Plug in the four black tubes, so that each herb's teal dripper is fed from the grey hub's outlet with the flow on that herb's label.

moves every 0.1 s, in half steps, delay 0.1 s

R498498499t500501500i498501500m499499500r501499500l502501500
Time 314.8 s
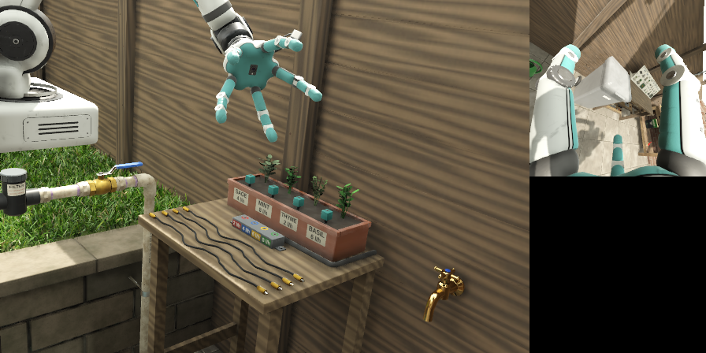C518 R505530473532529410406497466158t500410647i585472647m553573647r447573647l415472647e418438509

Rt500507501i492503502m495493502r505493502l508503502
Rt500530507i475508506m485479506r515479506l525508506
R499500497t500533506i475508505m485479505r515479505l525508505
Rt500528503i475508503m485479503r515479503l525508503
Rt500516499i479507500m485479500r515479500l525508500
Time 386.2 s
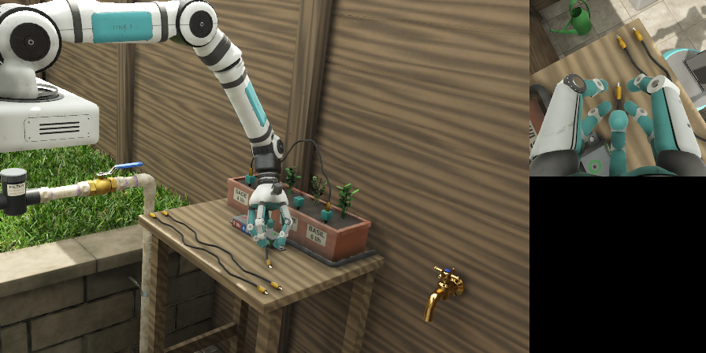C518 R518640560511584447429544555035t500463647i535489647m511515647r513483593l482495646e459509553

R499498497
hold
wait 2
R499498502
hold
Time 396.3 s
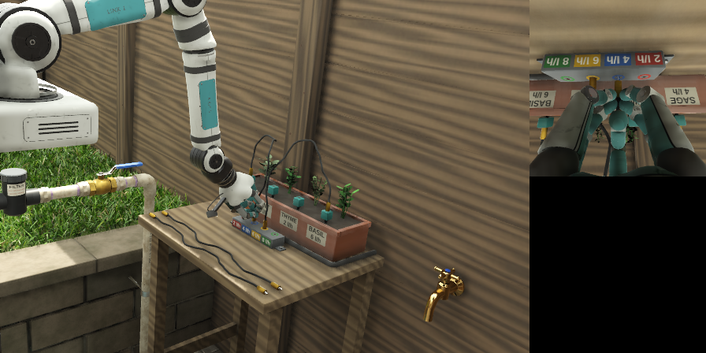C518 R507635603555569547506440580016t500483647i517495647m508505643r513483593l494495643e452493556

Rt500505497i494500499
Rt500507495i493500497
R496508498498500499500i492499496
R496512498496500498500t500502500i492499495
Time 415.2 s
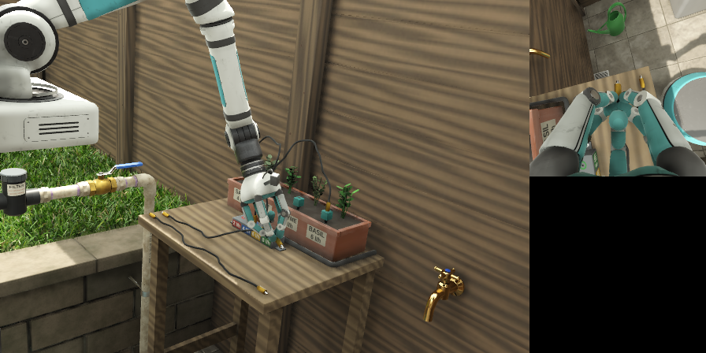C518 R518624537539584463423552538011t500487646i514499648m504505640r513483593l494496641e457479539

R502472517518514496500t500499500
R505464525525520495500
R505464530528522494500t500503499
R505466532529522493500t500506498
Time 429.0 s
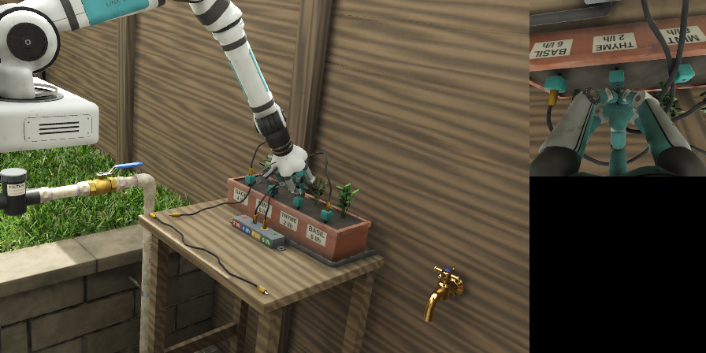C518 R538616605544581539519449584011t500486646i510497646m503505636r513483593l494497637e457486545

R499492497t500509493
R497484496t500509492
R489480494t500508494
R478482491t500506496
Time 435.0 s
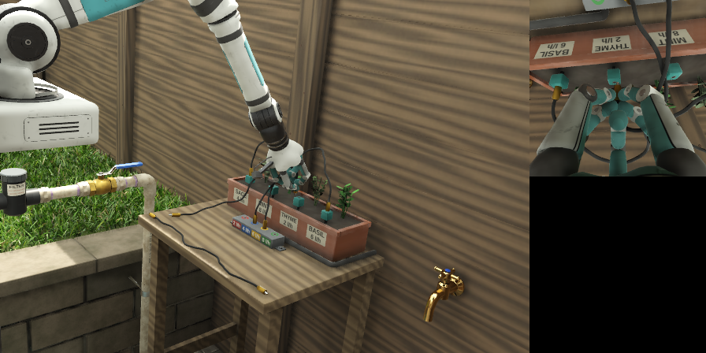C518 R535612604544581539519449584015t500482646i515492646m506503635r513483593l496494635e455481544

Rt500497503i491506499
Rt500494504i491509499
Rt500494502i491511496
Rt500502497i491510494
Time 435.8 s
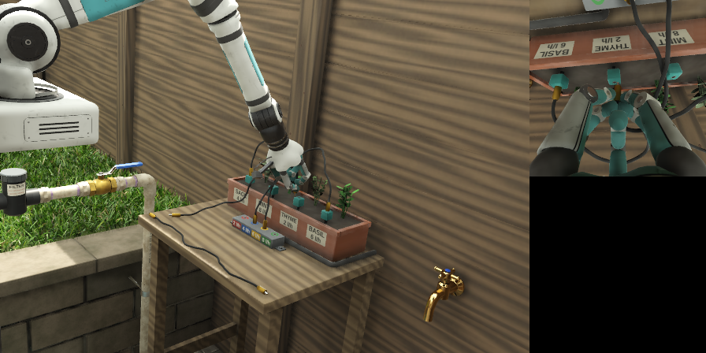C518 R535612604544581539519449584015t500481647i514500648m506503635r513483593l496494635e455481544

Ri495492496
Rt500504499i492491495
Rt500502500i490491495
Rt500501501i487492495
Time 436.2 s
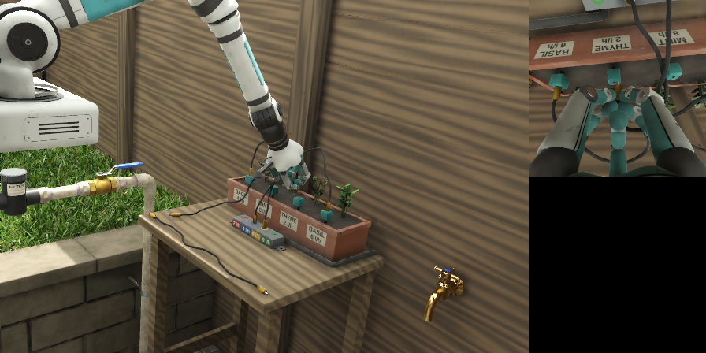C518 R535612604544581539519449584014t500482647i515496646m506503635r513483593l496494635e455481544

Rt500501501i485495496
Ri486498498
hold
hold
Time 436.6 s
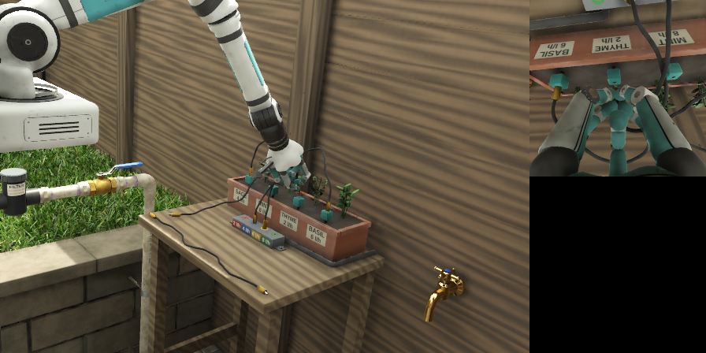C518 R535612604544581539519449584014t500482649i510489647m506503635r513483593l496494635e455481544

Rt500502497i507514498l515509485
Rt500502497i514514500
Ri516513500
Ri509510497
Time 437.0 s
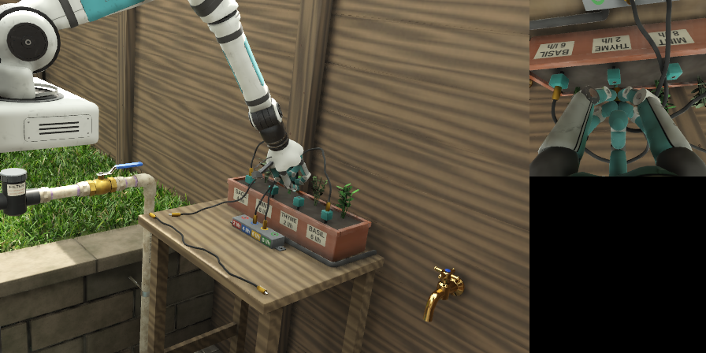C518 R535612604544581539519449584014t500483647i517498648m506503635r513483593l496494635e455481544

Rt500501499i496498499
Rt500502498i490493500
Rt500503498i490492501
Ri493496500
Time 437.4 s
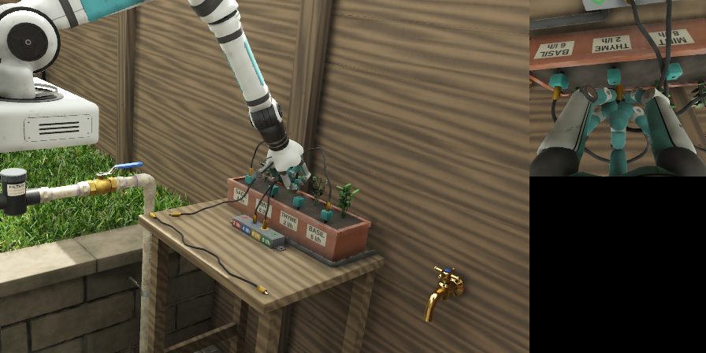C518 R535612604544581539519449584014t500483646i522503647m506503635r513483593l496494635e455481544

Rt500502500i493496498
Rt500503501i490494497
Ri488493495
Rt500502501i486493493
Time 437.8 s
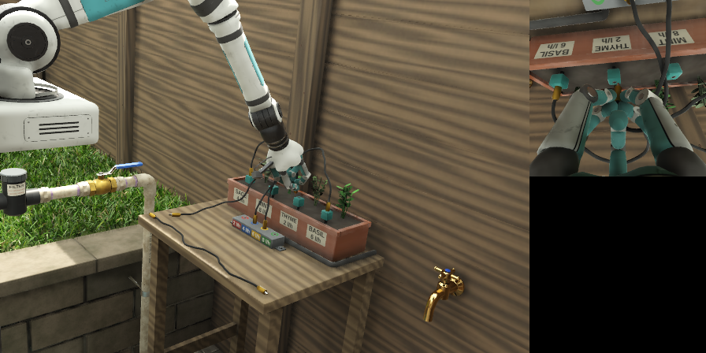C518 R535612604544581539519449584014t500483646i516498648m506503635r513483593l496494635e455481544

Rt500500501i484493491
Rt500498500i486498491
hold
R502500496t500502497i505510502
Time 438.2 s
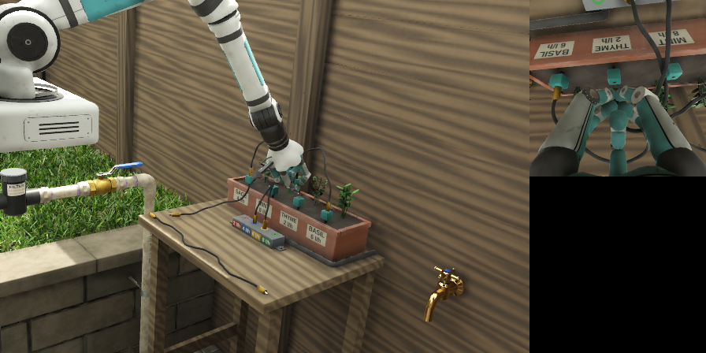C518 R535612604544581539519449584014t500482648i510489645m506503635r513483593l495494635e455481544

R506504494t500502498i508515504m488488485
R507506495i509515504
Ri507516501
Ri500504499
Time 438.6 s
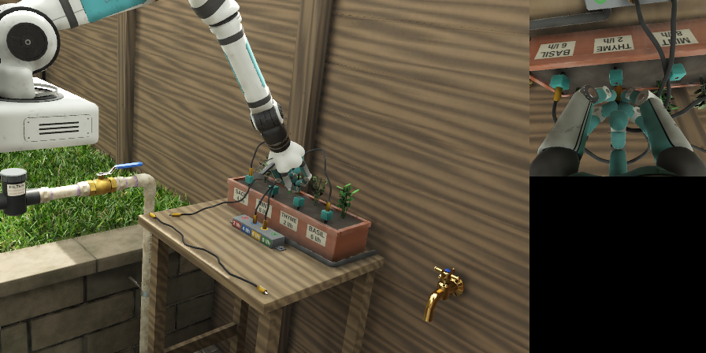C518 R536613603544581539519449584014t500483646i517501649m506503635r513483593l496494635e456482544

Rt500503498i496494499
Rt500504496i494489498
R498500499t500505496i496492499
Rt500504498i495492498
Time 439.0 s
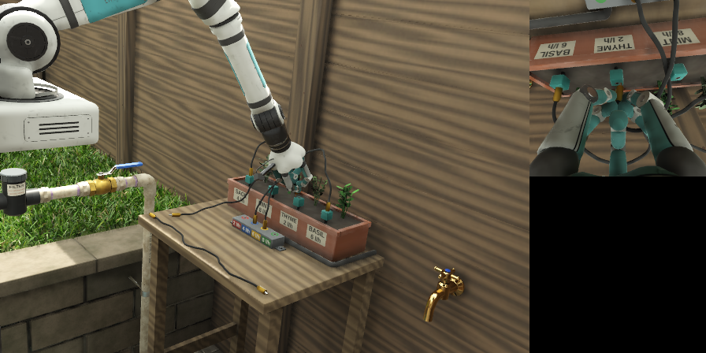C518 R536613604544581539519449584014t500483645i516501648m506503635r513483593l496494635e456482544

R497502501t500504500i492490497
R499502502t500504501i490487495
R502504501t500504501i487487494
R503504499i485489493
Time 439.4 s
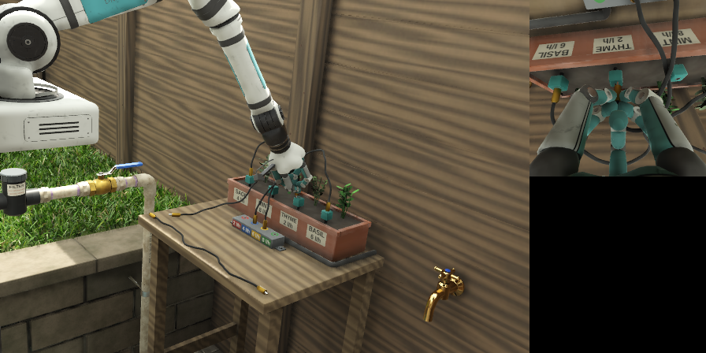C518 R536614604544581539519449584014t500483647i516496647m506503635r513483593l496494635e456483544

R501504498i487499494
R498504499t500502499i497507499
R496506498i501509501
Ri502508500
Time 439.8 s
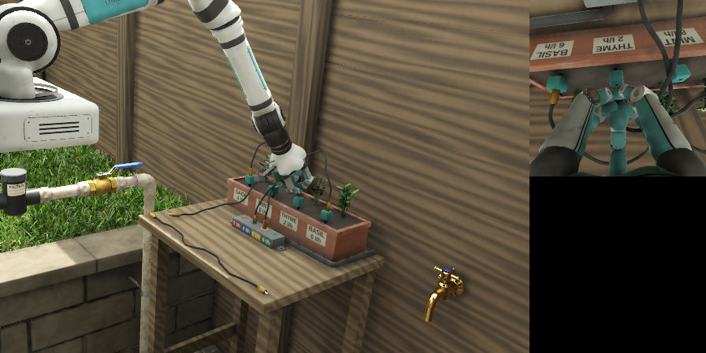C518 R537615604544581539519449584013t500484648i511486646m506503635r513483593l496494635e456484545

Rt500501499i501507500
Rt500501499i500510499
Rt500505495i499513498
Ri497513496
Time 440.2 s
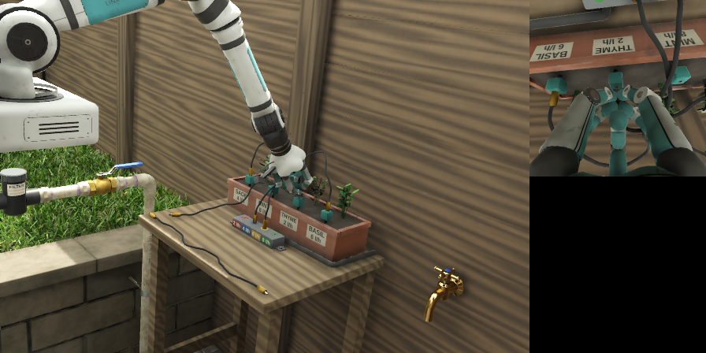C518 R537616604544581539519449584012t500485647i515493647m506503635r513483593l496494635e456485545

R496492495t500507494i494507496
R490472488496496498500t500503499i495498498
R486458484493494496500t500501501i496493500
R489470487t500501501i497492500
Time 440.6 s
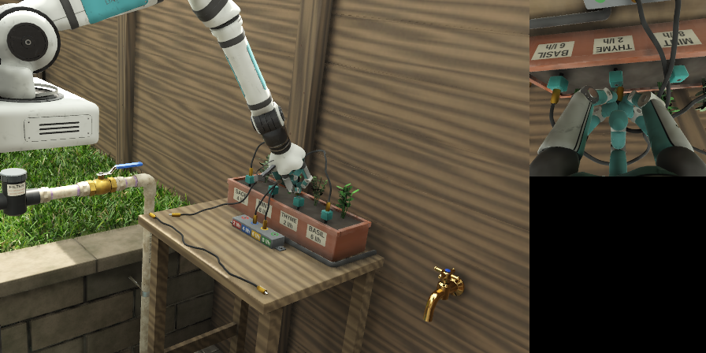C518 R536613604544581539517450585012t500485645i516504646m506503635r513483593l496494635e456482544

R492490494498498499500t500506498i498494500
Rt500511494i496491499
R498500499t500515489i494488498
R499498497t500515489i491486497
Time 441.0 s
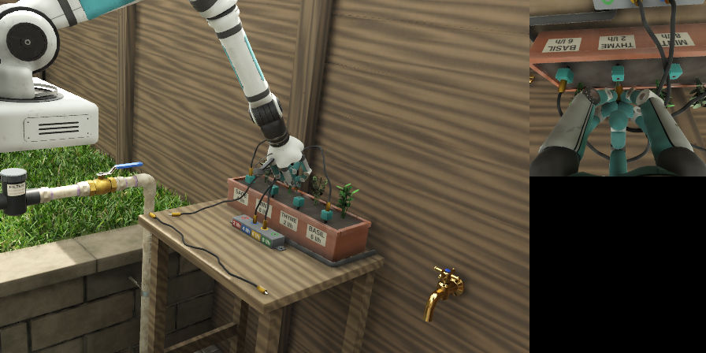C518 R535610602544581538515452586012t500485647i516499647m506503635r513483593l496494635e454479543

R495494493496498498500t500516488i489486495
R488486485487490495500t500506497i491497496
R483482477478482491500t500501500i498506499m489488486
R481482472473478490500t500500501i500508500
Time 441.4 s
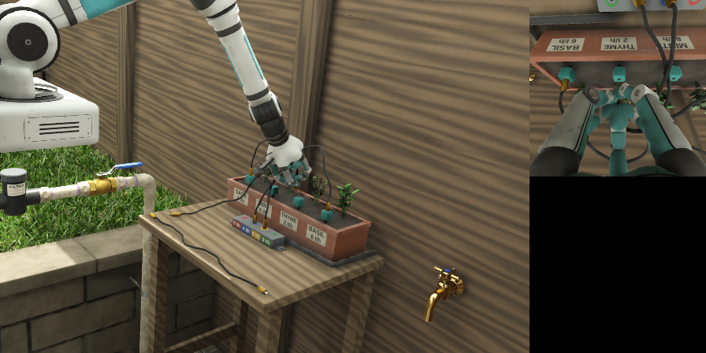C518 R535609601544582537513454588011t500487645i512486646m506504635r513483593l495495634e453477543

R483490477480484494500t500504497i500508500
Rt500506495i500509499
Rt500503496i499512498
R498500499500500500500t500504496i497514496
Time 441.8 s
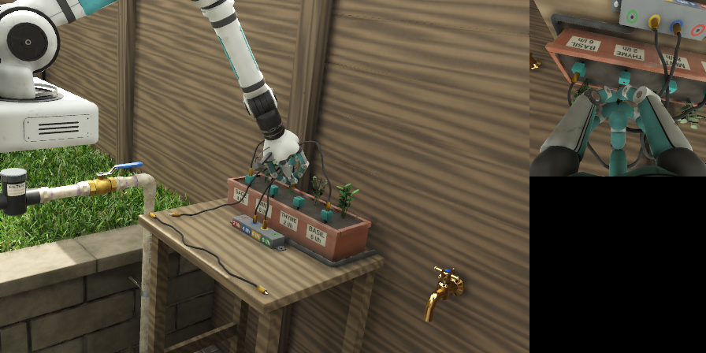C518 R532606597545584530499467594012t500486646i515492648m506504635r513483593l496495634e451474542

Rt500507494i495512495
Rt500508494i493504496
Rt500509493i495495499
R497498494498500499500t500509494i497492500
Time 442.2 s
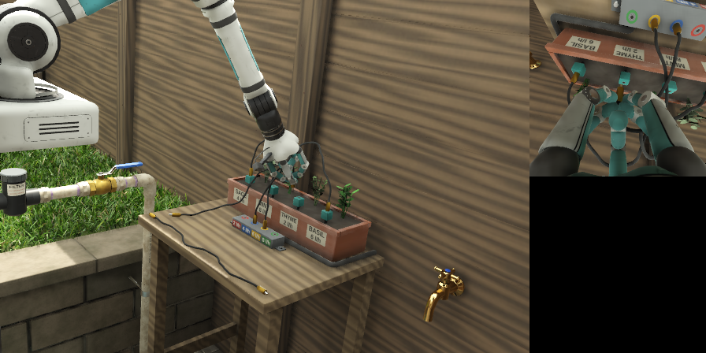C518 R532606597545584530499467594012t500486644i516505646m506504634r513483593l496495634e451474543

R494496490496496498500t500507497i498493500
R489494483488490496500t500506498i497490500
R485494474479484493500t500512492i494487499
R481496467472480492500t500513491i492485498
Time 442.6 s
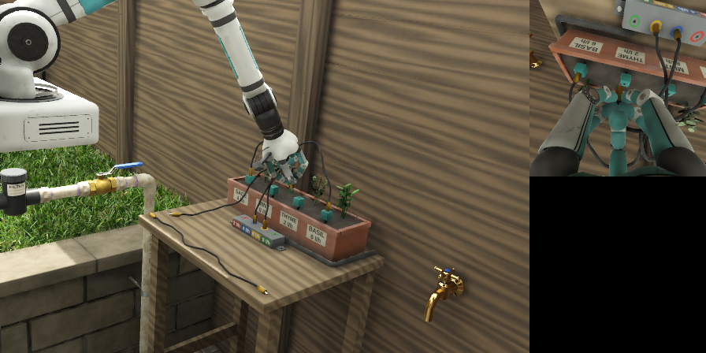C518 R531606595545585527496471596013t500485645i516499647m506504634r513483593l496495634e450472542

R480498465472478494500t500514490i490486496
R483498464471478496500t500509494i491496496m489488487
R483500464471478496500t500505498i498505499
R483504464471478496500t500504500i500508500
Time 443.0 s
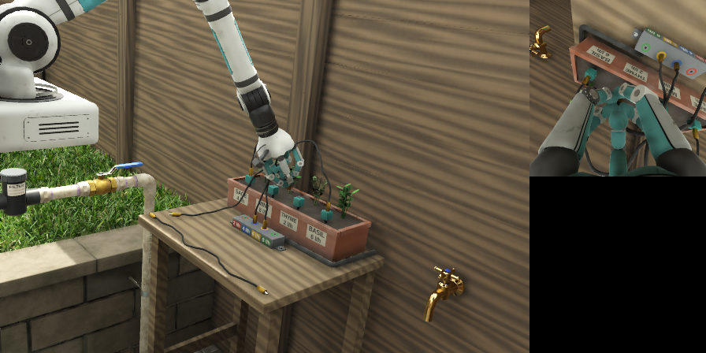C518 R527605588546587517479492598012t500487644i512486647m506505634r513483593l495496634e448470542

R484506462472478497500t500503500i501508500
R485506460471478498500t500502500i500507499
R486506459470478497500t500504498i499510498
R487510461470478500500t500508493i497512496
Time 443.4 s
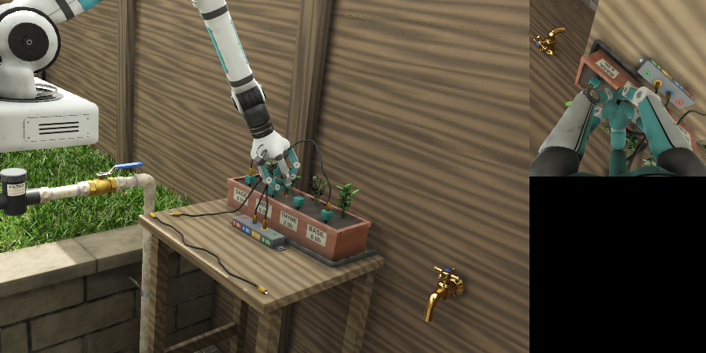C518 R524607580546589505463514592012t500486646i515493648m506505635r513483593l495496634e447468542

R487512461470478500500t500509492i496511495
R488512458470480500500t500511491i494505496
R488514458470480502500t500510493i495497498
R490516459471480503500t500503500i497495500
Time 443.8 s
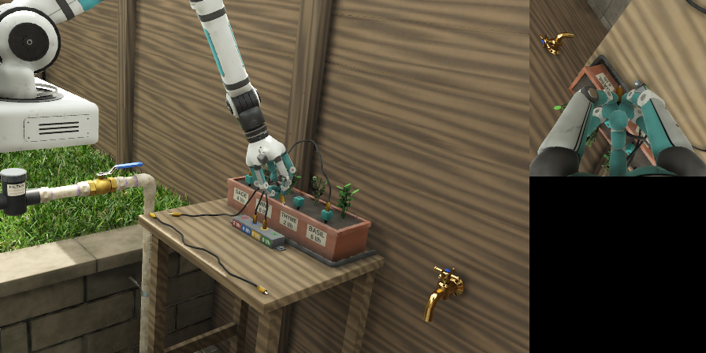C518 R522609571547588493449533579012t500487644i515502646m505505635r513483593l495496634e447469542

R490520459470478505500t500501502i498494501
R491520457470480505500t500510494i497490501
R492522455470480505500i495488500
R492526455469480506500t500509493i493487498
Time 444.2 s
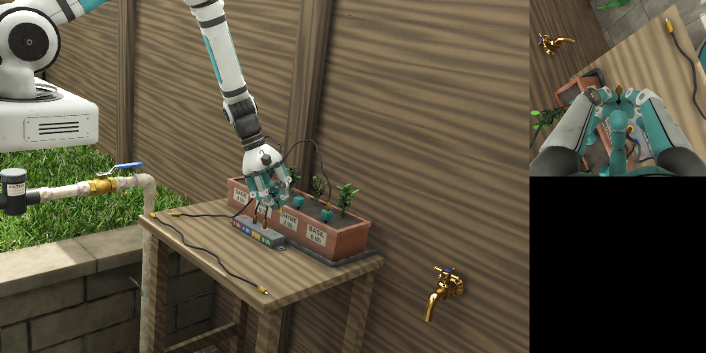C518 R520614562546587481436547561012t500486646i516497647m506505635r513483593l496495634e448472543

R494528456469480506500i492494497
R494530456471480507500t500508493i494503496
R494534456470480509500t500505497i499508499
R494540456469482511500t500504499i500508499
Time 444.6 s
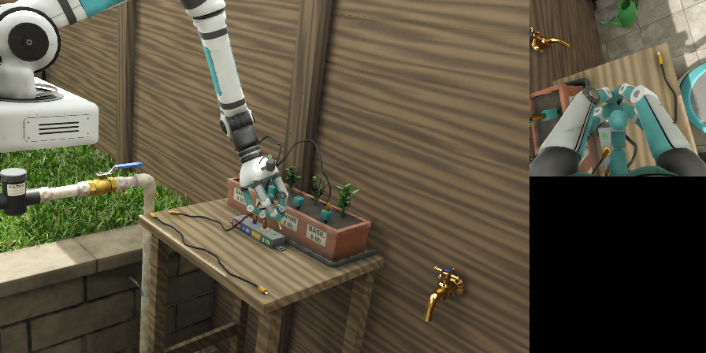C518 R519620553546583469426555539012t500487644i512487647m506505635r513483593l495496634e452477545

R496546457469482511500t500503500i501507500
R498558456472484510500t500502500i500510498
R499570459475486509500t500505497i499512497
R499570468482492509500t500509493i497511496
